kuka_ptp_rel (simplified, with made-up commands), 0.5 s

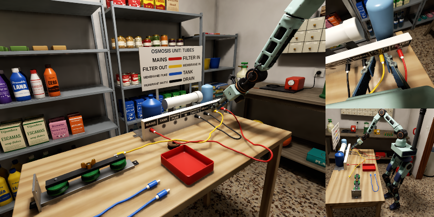R joints 57 51 18 107 146 19 2, 573 -370 80, 70 -19 -69, -27 -96 0, 32. Torso joints 414. Camera 182 513 379, 64 -70 -30, -75 -66 -4

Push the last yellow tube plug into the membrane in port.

PTP_REL {A1 5.66, A2 -2.51, A3 7.56, A4 9.16, A5 -15.44, A6 9.19, A7 -0.09}
